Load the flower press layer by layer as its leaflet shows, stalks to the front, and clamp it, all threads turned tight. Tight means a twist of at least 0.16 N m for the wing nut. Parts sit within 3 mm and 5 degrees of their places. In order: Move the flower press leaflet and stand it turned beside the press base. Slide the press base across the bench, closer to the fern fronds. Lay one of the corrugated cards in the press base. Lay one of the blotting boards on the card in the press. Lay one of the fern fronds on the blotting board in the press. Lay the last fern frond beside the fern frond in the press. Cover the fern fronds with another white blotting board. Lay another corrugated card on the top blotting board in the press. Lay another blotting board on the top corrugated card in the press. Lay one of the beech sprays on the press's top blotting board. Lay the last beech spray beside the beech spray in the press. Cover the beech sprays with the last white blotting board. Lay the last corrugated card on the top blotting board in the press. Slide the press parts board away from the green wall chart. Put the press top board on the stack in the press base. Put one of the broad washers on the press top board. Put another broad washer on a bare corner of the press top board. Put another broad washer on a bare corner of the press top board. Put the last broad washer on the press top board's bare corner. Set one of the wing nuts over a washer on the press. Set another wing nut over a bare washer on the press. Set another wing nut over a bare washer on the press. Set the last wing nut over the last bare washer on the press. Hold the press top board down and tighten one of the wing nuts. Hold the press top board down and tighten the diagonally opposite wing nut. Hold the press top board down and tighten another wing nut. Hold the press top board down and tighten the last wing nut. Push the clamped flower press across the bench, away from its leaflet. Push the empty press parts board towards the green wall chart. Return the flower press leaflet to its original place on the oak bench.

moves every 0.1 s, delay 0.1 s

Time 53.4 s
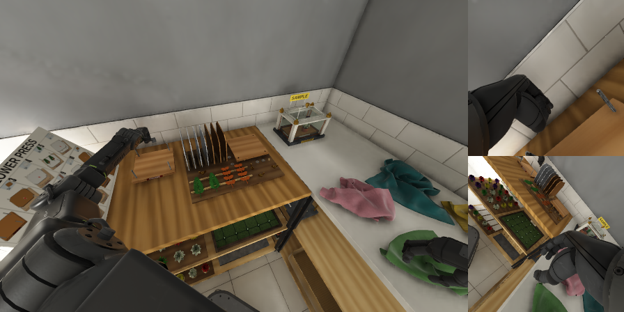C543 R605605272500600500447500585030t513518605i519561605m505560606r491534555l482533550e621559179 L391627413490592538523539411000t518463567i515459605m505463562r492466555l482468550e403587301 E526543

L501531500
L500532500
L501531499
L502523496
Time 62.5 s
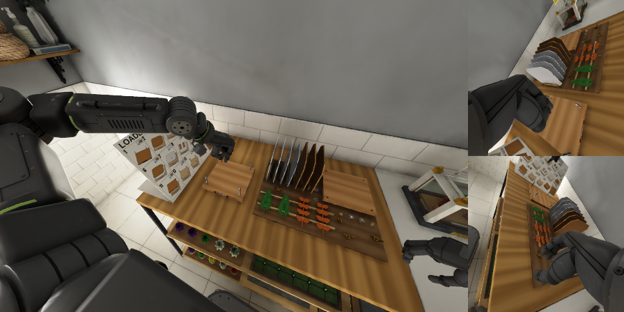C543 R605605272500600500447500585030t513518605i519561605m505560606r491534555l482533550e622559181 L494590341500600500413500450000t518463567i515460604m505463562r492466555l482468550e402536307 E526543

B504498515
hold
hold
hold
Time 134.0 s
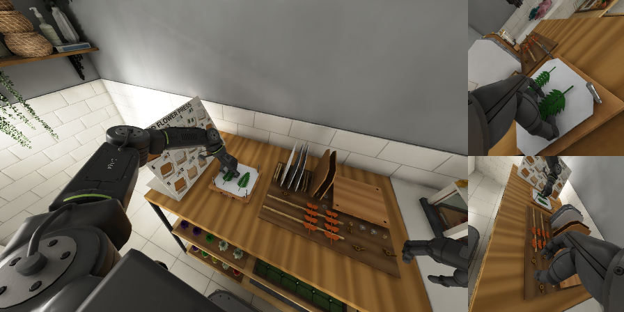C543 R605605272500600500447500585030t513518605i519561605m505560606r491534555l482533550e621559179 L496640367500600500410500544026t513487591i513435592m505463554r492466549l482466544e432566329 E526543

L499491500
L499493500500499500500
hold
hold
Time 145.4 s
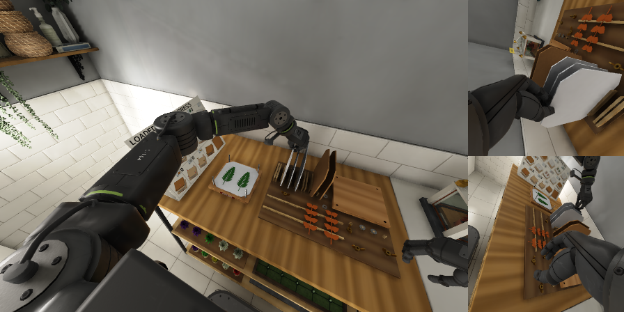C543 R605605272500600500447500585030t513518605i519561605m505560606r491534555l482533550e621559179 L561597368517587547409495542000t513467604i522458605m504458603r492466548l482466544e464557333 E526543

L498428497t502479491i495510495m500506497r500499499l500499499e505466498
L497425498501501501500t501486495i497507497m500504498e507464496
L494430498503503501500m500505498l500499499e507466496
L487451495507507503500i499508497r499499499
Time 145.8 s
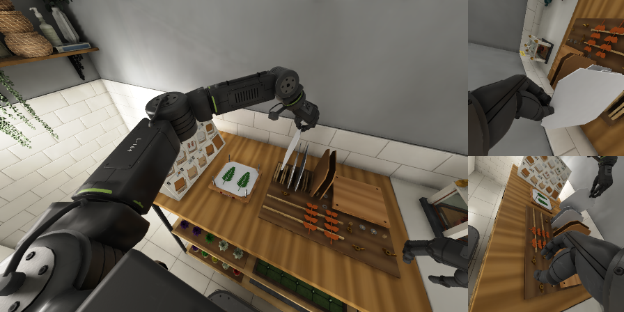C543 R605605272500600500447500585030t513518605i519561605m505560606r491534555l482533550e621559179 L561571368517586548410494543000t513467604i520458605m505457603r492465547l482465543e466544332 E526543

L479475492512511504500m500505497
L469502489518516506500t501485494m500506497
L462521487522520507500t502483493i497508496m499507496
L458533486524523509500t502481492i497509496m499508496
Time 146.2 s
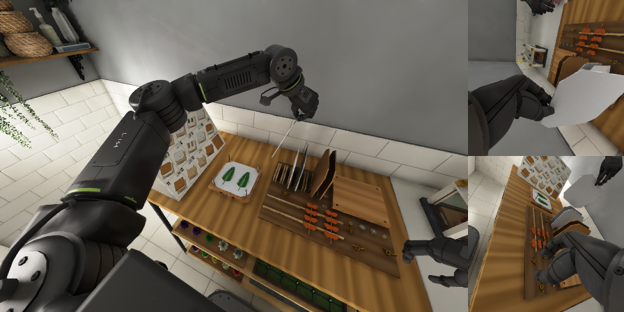C543 R605605272500600500447500585030t513518605i519561605m505560606r491534555l482533550e621559179 L552567365522577561420478556000t513467604i520458605m505457603r491464547l481465542e455542332 E526543

L457537485524524509500t502480491m499508495
L457538485524524510500
L457538485524523510500e455514493
L456538486524523509500e456513490
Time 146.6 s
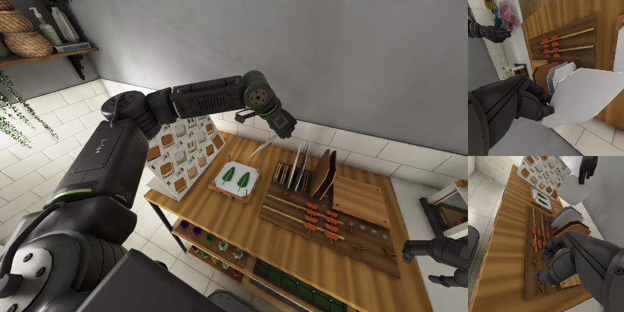C543 R605605272500600500447500585030t513518605i519561605m505560606r491534555l482533550e621559179 L537580360534559574442451565000t513467604i521458605m505457603r491464547l481465542e439548331 E526543

L456538486524524509500e456513487
L456538486524524509500e456513484
L457537486525523509500
L457536487525523509500
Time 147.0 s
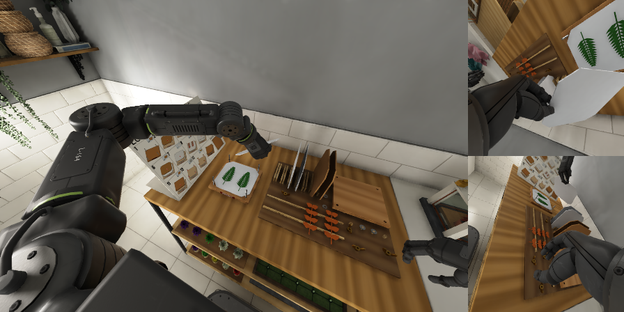C543 R605605272500600500447500585030t513518605i519561605m505560606r491534555l482533550e621559179 L522593356551539577467426559000t513467604i521458605m505457603r491464547l481465542e422553325 E526543

L457536487524523510500t501484494i497508497m499507497
L457536487524523510500t501487495i497506497m499506497
L458536487524523509500i497507497
L460534488524522508500m500505497
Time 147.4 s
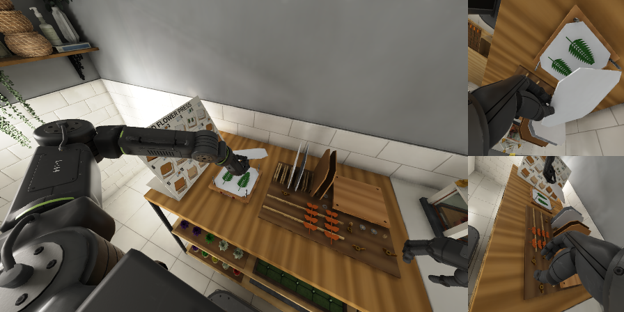C543 R605605272500600500447500585030t513518605i519561605m505560606r491534555l482533550e621559179 L508605351568524569492409540000t513467605i520457605m504458602r491464547l481465542e407558316 E526543

L462531490522521508500t501486495m500504498
L470524492517516507500
L479517493512511505500
L489509496506506503500
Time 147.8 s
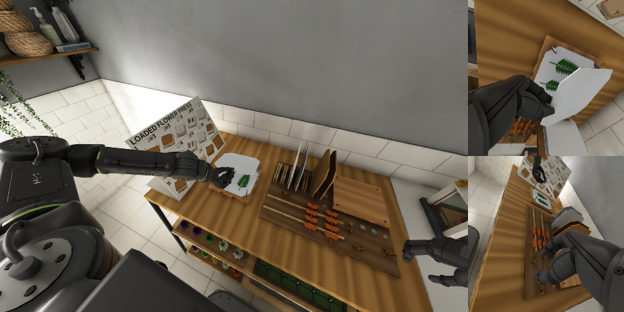C543 R605605272500600500447500585030t513518605i519561605m505560606r491534555l482533550e621559179 L497614348580515557506402518000t513467605i520457606m504458602r491464547l481465542e398560307 E526543

L495504498
hold
hold
hold
hold
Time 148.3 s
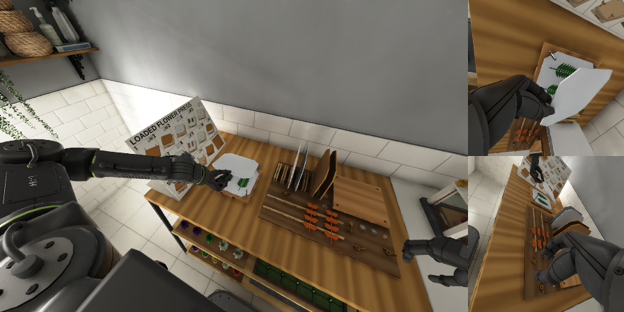C543 R605605272500600500447500585030t513518605i519561605m505560606r491534555l482533550e621559179 L496615348582515556508402516000t513467605i520457606m504458602r491464547l481465542e397560306 E526543

L500499499501500500500
L501499499
hold
hold
Lt500486495i498507498
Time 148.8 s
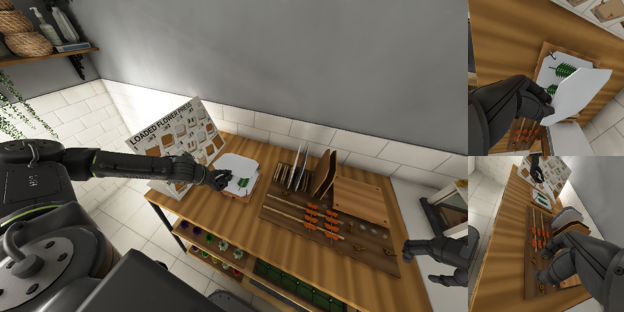C543 R605605272500600500447500585030t513518605i519561605m505560606r491534555l482533550e621559179 L496615348582515556508401515000t513467605i520457606m504458602r491464547l481465542e397560306 E526543

hold
hold
L498503497503502497500
L497507495506503495500
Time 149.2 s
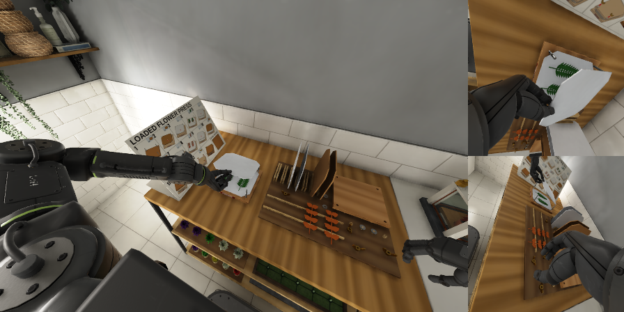C543 R605605272500600500447500585030t513518605i519561605m505560606r491534555l482533550e621559179 L497615348582515556508401515000t513468605i520457606m504458602r491464547l481465542e397560306 E526543

L496514494507503494500
L497521494507503494500
L498528496
L499531497502502498500
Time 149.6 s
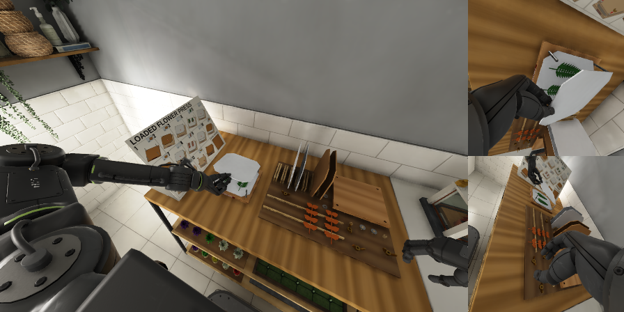C543 R605605272500600500447500585030t513518605i519561605m505560606r491534555l482533550e621559179 L496621346584504554501400507000t513468605i520457606m504458602r491464547l481465542e397563305 E526543

L499529498501501499500
L499525499t500484493m500506497
L499518499501500500500t499486494i499505497m500505497
L499512499502500500500
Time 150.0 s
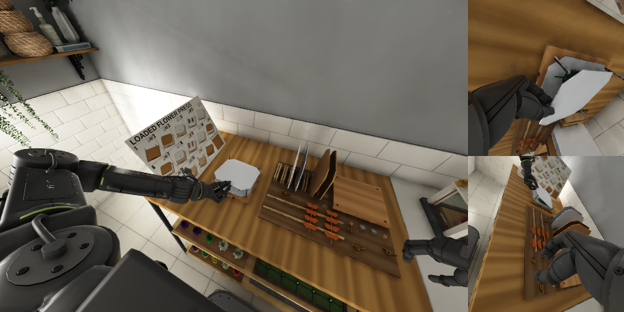C543 R605605272500600500447500585030t513518605i519561605m505560606r491534555l482533550e621559179 L496631346585502553500400505000t512468605i520457606m504458602r491464547l481465542e399568306 E526543

hold
L500502499t500484494i499503498m500504498
hold
hold
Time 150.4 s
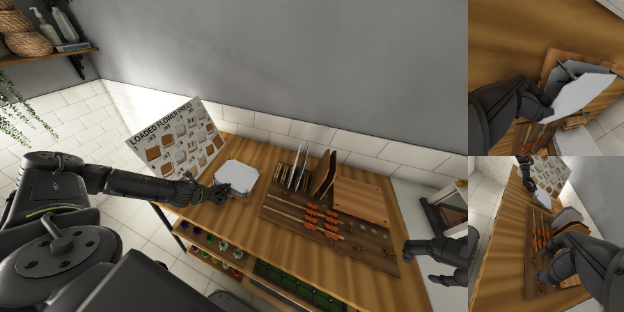C543 R605605272500600500447500585030t513518605i519561605m505560606r491534555l482533550e621559179 L496633346585502553500400504000t512469605i519459605m504459602r491464547l481465542e399569306 E526543

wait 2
L499500499498498498500
L499501499496497495500
L499501500496497494500
L499501500496497494500
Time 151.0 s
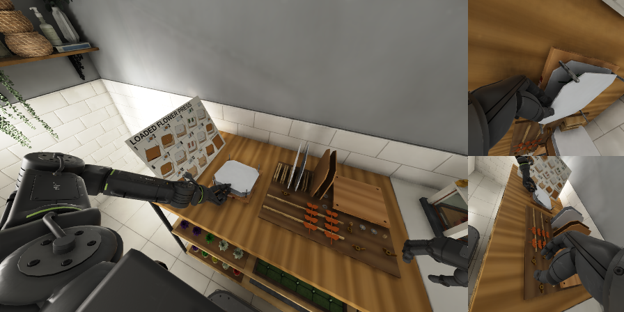C543 R605605272500600500447500585030t513518605i519561605m505560606r491534555l482533550e621559179 L496634346584500555495400507000t512469605i519459605m504459602r491464547l481465542e399570306 E526543

L499500500497498496500
L499500499
hold
hold
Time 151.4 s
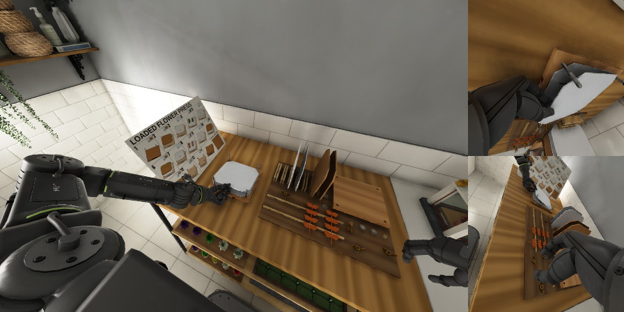C543 R605605272500600500447500585030t513518605i519561605m505560606r491534555l482533550e621559179 L495634346583499556492401510000t512469605i519459605m504459602r491464547l481465542e399570305 E526543

hold
L500499499
L501499499
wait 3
Lt501488496i500501499m501503498
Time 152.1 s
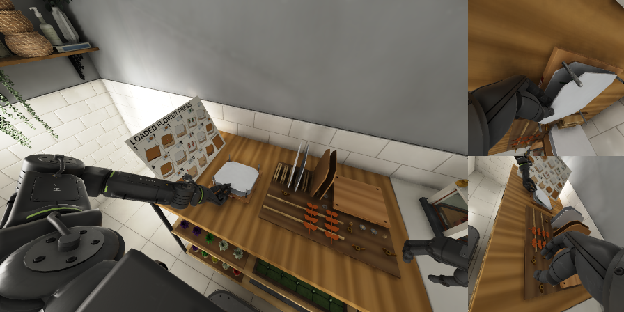C543 R605605272500600500447500585030t513518605i519561605m505560606r491534555l482533550e621559179 L496634346583499556492401510000t512469605i519459605m504459602r491464547l481465542e399570306 E526543

Lt500496499i500501500m500501500
Lt500501500i500499500m500499500
Lt500501500
Lt500501500i500498501m500498500
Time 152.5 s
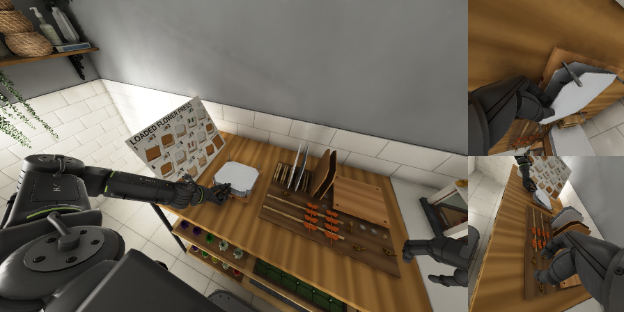C543 R605605272500600500447500585030t513518605i519561605m505560606r491534555l482533550e621559179 L496634346583499556492401510000t512471605i519459605m504458602r491464547l481465542e399570306 E526543

Lt500501499i500496501m499497500
Lt500504499i500491501m499493501r500501501l500500501
Lt500505499i500487500m500493502
Lt501503500i500491499m501495502r500500504l501502504
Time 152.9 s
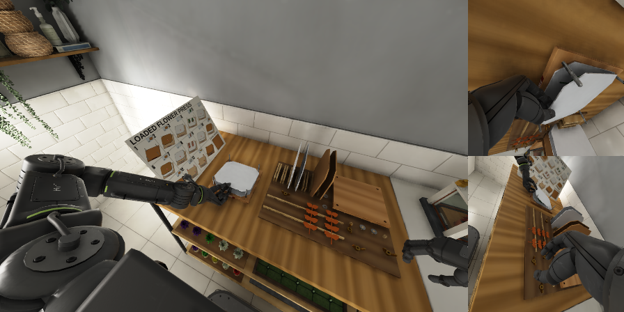C543 R605605272500600500447500585030t513518605i519561605m505560606r491534555l482533550e621559179 L496634346583499556492401510009t512474604i519453607m503452603r491465547l481465543e399570306 E526543

Lt501499500i501494499m502497502r500501503l501502505
Li501498499r500501506l500501504
L499499499495500502500i501499500m501499501l500500501
L499499499490500505500r500500504l500500501
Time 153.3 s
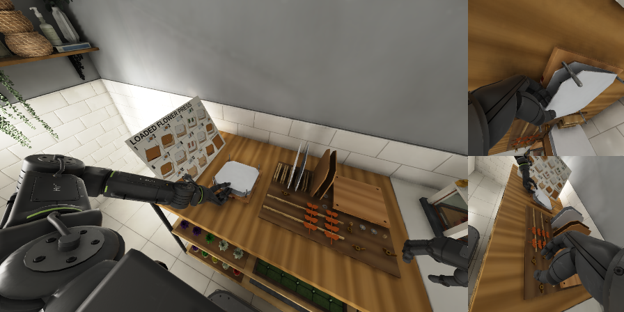C543 R605605272500600500447500585030t513518605i519561605m505560606r491534555l482533550e621559179 L496634346583500556492401511013t513474604i520448605m505449605r491466553l481467548e399570306 E526543

L500499499485500507500m500499500l501500501
L500499499482500509500
L499499499481500509500r500500501l500500501
L498499497484500508500l500500501
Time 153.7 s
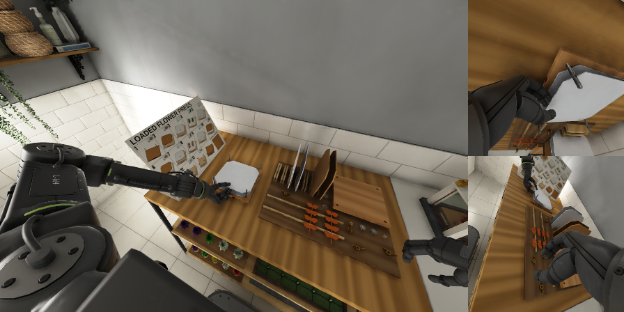C543 R605605272500600500447500585030t513518605i519561605m505560606r491534555l482533550e621559179 L495634345582519555501405531013t513473604i520447605m505448605r491466555l482467549e402563310 E526543

L497499492489500505500
L495499487
L494500486
L494501488
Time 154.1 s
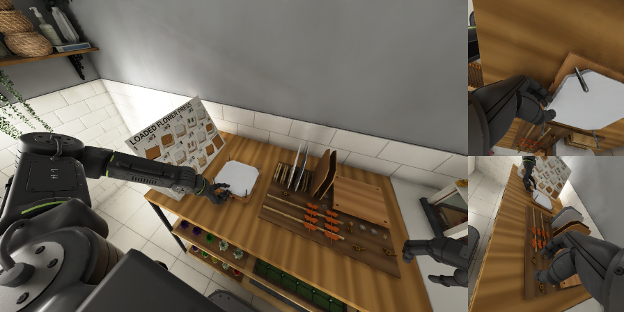C543 R605605272500600500447500585030t513518605i519561605m505560606r491534555l482533550e621559179 L494634342581528552506409540013t513473604i520447605m505448605r491466556l482467549e401560310 E526543

L496500492
hold
hold
hold
L499497497
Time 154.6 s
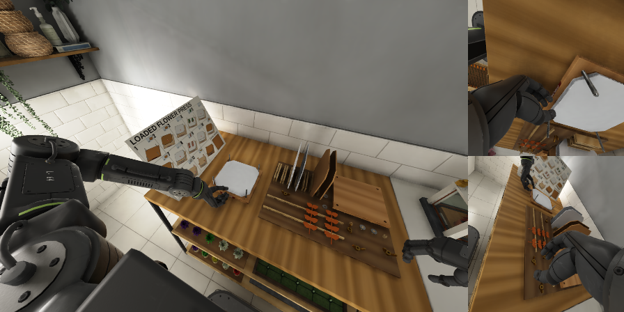C543 R605605272500600500447500585030t513518605i519561605m505560606r491534555l482533550e621559179 L493635340581528552506409540013t513473604i520447605m505448605r491466556l482467549e400560309 E526543

L498494495
L497491493
L496490492
L496490493
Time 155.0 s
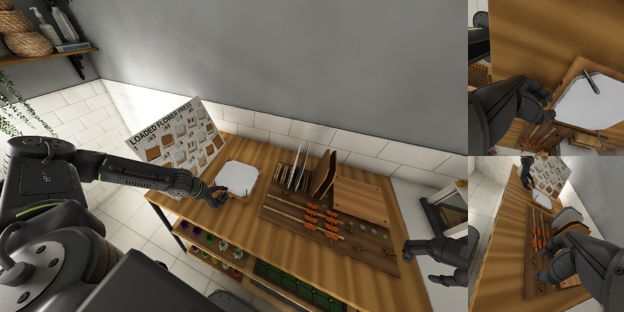C543 R605605272500600500447500585030t513518605i519561605m505560606r491534555l482533550e621559179 L492632339581528552506409540013t513473604i520447605m505448605r491466556l482467549e398560307 E526543

L497491494
L498494496
hold
hold
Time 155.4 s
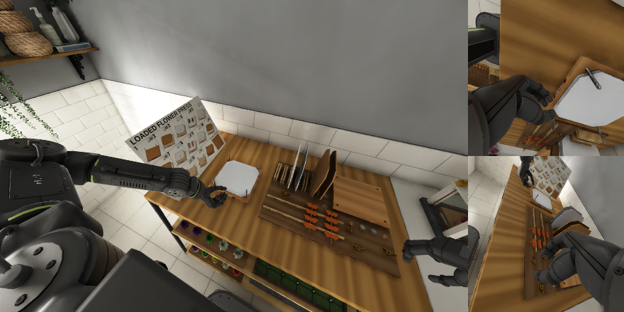C543 R605605272500600500447500585030t513518605i519561605m505560606r491534555l482533550e621559179 L492630337581528552506409540013t513473604i520447605m505448605r491466556l482467549e397559305 E526543

hold
Lt503499500i500497501
Lt522490498i502481501m500489504r500501503l500500501
Lt538474488i503455494m500462503r499493529l500500514
Lt539460474i502444482m499439492r495457545l494482534
Lt519454464i500455478m498443482r494419526l485447531
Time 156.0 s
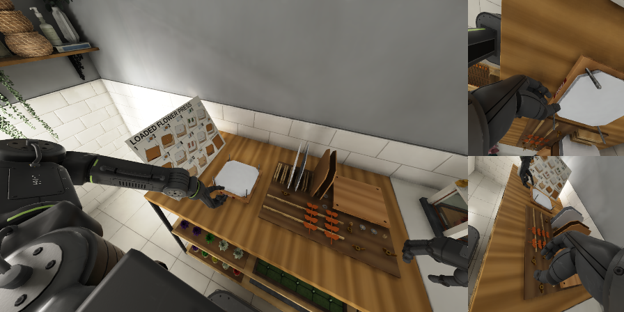C543 R605605272500600500447500585030t513518605i519561605m505560606r491534555l482533550e621559179 L492630337581528552506409540026t542459600i523417605m506424610r491466573l482468558e397559305 E526543

Lt497461468i499475482m498464481r495420498l483435511
Lt492478481m499483487r498451481l489450491
Lt495492493i499495496m500487491l497479489
Lt498505504i496512508m499507503r500503502l500496496
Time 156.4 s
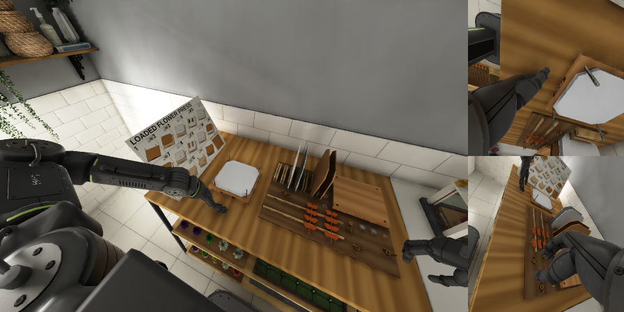C543 R605605272500600500447500585030t513518605i519561605m505560606r491534555l482533550e621559180 L492629337581527552505408540013t551416564i522392592m504388600r485381585l466403578e397559305 E526543

Lt494518511i492536515m499545504r502541518l502516509
Lt485530510i493558513m501570479r505577501l510551507
Lt475537501i497554505m502562462r506576469l514563482
Lt476530494i500532499m502531462r504545458l511546467
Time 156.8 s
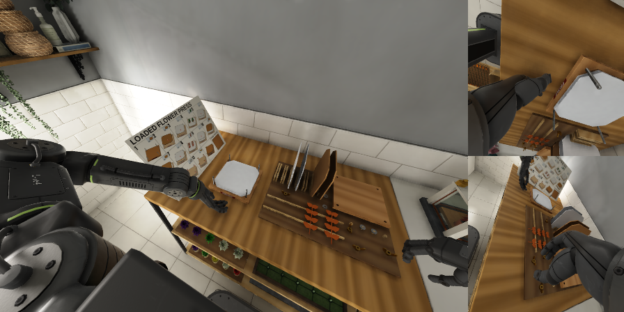C543 R605605272500600500447500585030t513518605i519561605m505560606r491534555l482533550e621558179 L492630337581528552506409540000t539436575i513435608m503448595r489440597l472435587e397559305 E526543

Lt484520495i502517496m501507481l507518468
Lt492509498i501506498m501502494l503502485
Lt496502498i501504499m500500496r500500495
L500498500499499500500t498502498i500501500r500500496
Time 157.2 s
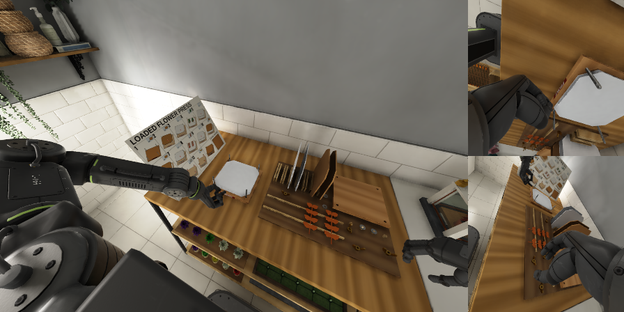C543 R605605272500600500447500585030t513518605i519561605m505560606r491534555l482533550e621559179 L492630337581528552506409540000t520461569i515459604m505464566r491466559l481468551e397559305 E526543

L501495502496496499500
L504489505491490499500m500500499
L506483509484484499500
L508478513480479499500
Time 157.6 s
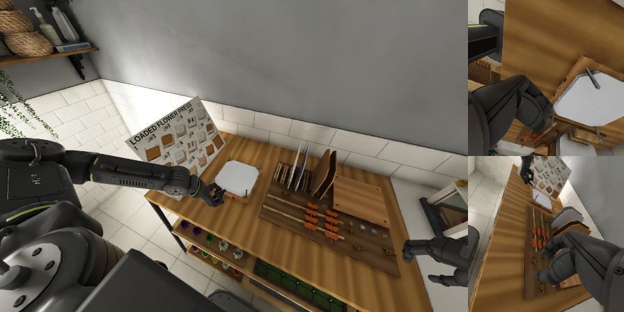C543 R605605272500600500447500585030t513518605i519561605m505560606r491534555l482533550e621559179 L492628338577531556502412547000t518462567i515460605m505463563r491466556l481468551e398558306 E526543

L509475515477476498500e510495510
L510474516476475498500
L510473516475474498500
L510473516475474498500
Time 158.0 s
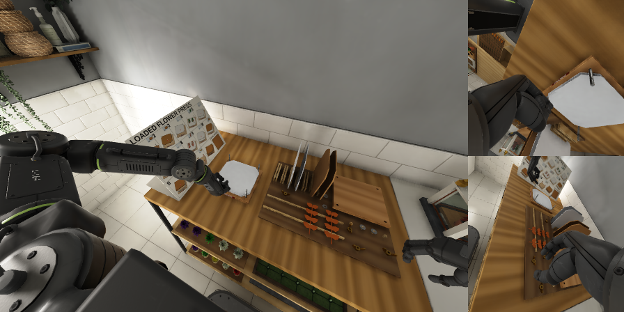C543 R605605272500600500447500585030t513518605i519561605m505560606r491534555l482533550e621559179 L495619344559548565483429568000t518462567i515460605m505463563r491466556l481468551e401556310 E526543

L510473517475474498500
L511473517476474498500
L511473518476474498500
L510473518476474498500
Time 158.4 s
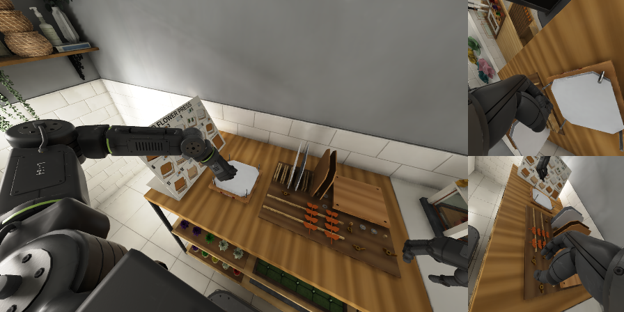C543 R605605272500600500447500585030t513518605i519561605m505560606r491534555l482533550e621559179 L498610351539567563457453577000t518462567i515460605m505463563r491466556l481468551e407552316 E526543

L509473518475475498500
L509474519475475498500
L510474520475474498500
L511483523476474498500e523491514
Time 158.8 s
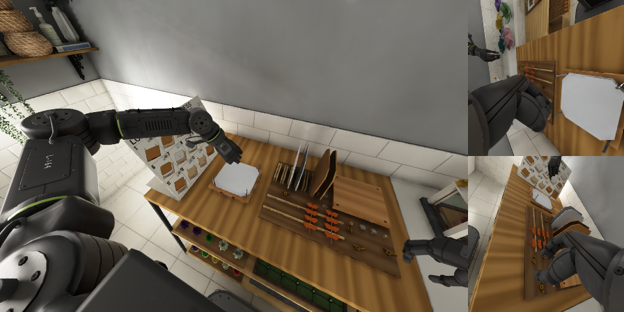C543 R605605272500600500447500585030t513518605i519561605m505560606r491534555l482533550e621559179 L501602357522584549432477570000t518462567i515460605m505463563r491466556l481468551e413549320 E526543

L513498528476474498500
L517518535477475498500
L520537543477475498500
L521550548478476498500
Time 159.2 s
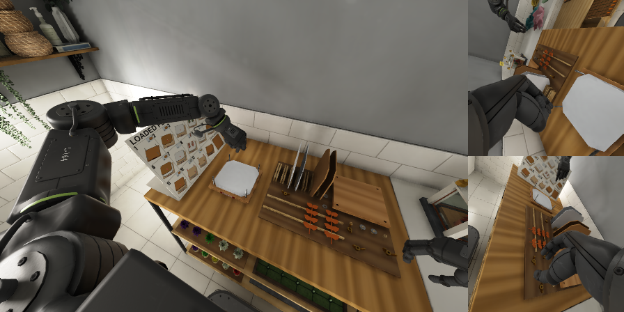C543 R605605272500600500447500585030t513518605i519561605m505560606r491534555l482533550e621559179 L506603368512596526413498549000t518462567i515460605m505463563r491466556l481468551e426551327 E526543

L521557549479476498500
L518551542482480499500
L514540531487485499500
L508525518493490499500
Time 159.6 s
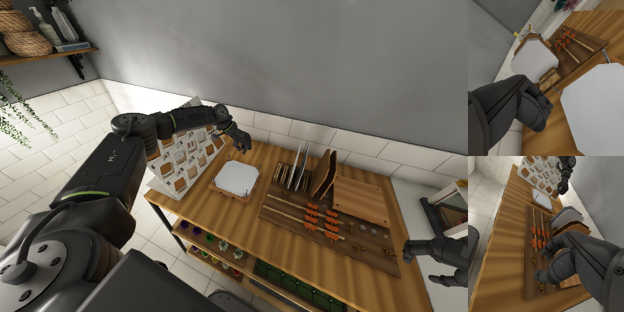C543 R605605272500600500447500585030t513518605i519561605m505560606r491534555l482533550e621559179 L513621383510600502403509522000t518462567i515460605m505463563r491466556l481468551e447564332 E526543

L503513508
hold
hold
hold
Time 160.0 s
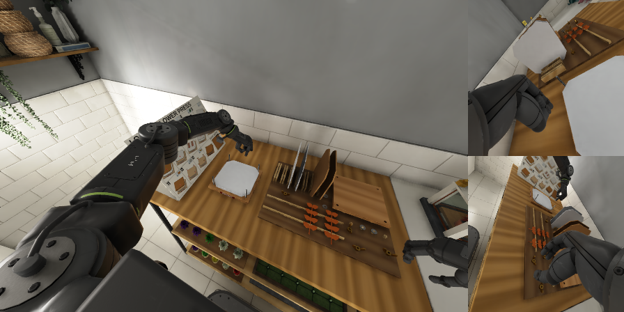C543 R605605272500600500447500585030t513518605i519561605m505560606r491534555l482533550e621559179 L515626387511599498402511515000t518462567i515460605m505463563r491466556l481468551e451567332 E526543

hold
hold
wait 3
L498509499
L498519499500500501500
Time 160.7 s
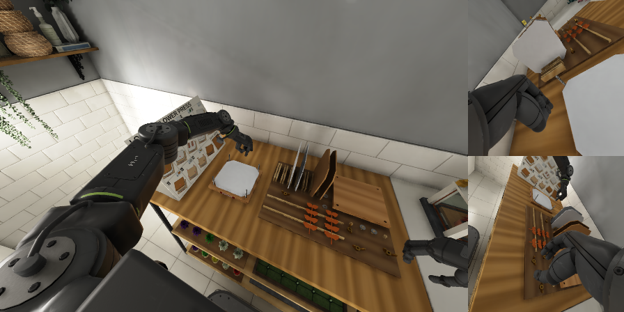C543 R605605272500600500447500585030t513518605i519561605m505560606r491534555l482533550e621559179 L515627387510599499402510515000t518462567i515460605m505463563r491466556l481468551e451567332 E526543

L498526500
L498528499
L498521498
L498513497
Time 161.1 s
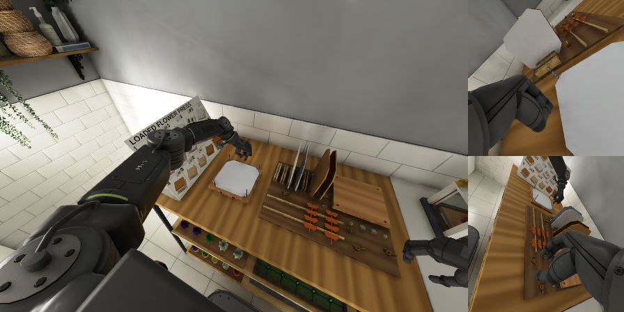C543 R605605272500600500447500585030t513518605i519561605m505560606r491534555l482533550e621559179 L514636387510600498402510516000t518462567i515460605m505463563r491466556l481468551e455573331 E526543

L497506495
L497502493
L496500494
L497499496
